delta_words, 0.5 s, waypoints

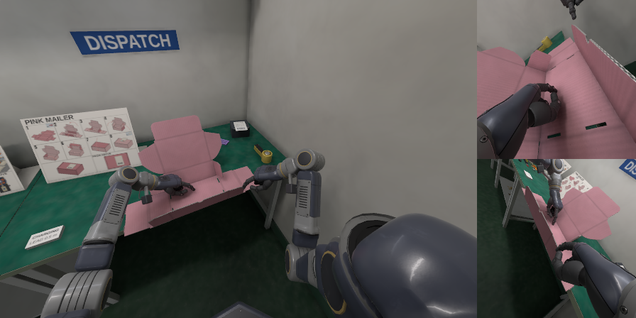R 84 508 399, -10 99 5, -92 -11 38, 0, tips 33 78 94, 29 110 121, 5 40 64, -10 38 59, -22 37 54. L -263 585 433, 9 99 8, -78 12 -62, 0, tips 33 -78 95, 28 -110 121, 5 -40 64, -10 -37 59, -22 -38 55. Base. Camera 1387, 0 65 76, 100 0 0

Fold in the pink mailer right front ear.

R left 30 down 33 away 53 tipnear 1 ccw 12t499499501i500501500m500500500r500499501l501500501 L left 2 down 13 near 4 tipnear 2 tipleft 2t500499500i499519505m500500501r500500500l500500500 B500500500
